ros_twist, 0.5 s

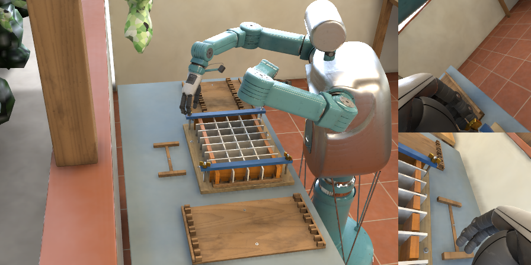R 608 33 936, 0 0 -100, 41 91 0, 40, tips 15 20 124, 24 74 125, 6 75 125. L 333 -79 925, 0 -3 -100, -10 99 -3, 8, tips 15 -34 124, 23 -55 125, 6 -58 125. Base. Camera 439 1642 1933, 7 -82 -56, -100 -10 2

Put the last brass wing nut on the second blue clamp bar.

right_twist: {linear: {x: 0.000, y: 0.000, z: 0.000}, angular: {x: 0.00, y: 0.00, z: 0.00}}
right_gripper: {position: 0.040}
right_thumb: {thumb_x: 0.000, thumb_y: 0.000, thumb_z: 0.000}
right_index: {index_x: 0.000, index_y: 0.000, index_z: 0.000}
right_middle: {middle_x: 0.000, middle_y: 0.000, middle_z: 0.000}
left_twist: {linear: {x: -0.001, y: -0.003, z: -0.016}, angular: {x: 0.01, y: 0.00, z: 0.00}}
left_gripper: {position: 0.000}
left_thumb: {thumb_x: 0.000, thumb_y: 0.000, thumb_z: 0.000}
left_index: {index_x: 0.000, index_y: 0.000, index_z: 0.000}
left_middle: {middle_x: 0.000, middle_y: 0.000, middle_z: 0.000}
cmd_vel: {linear: {x: 0.000, y: 0.000}, angular: {z: 0.000}}
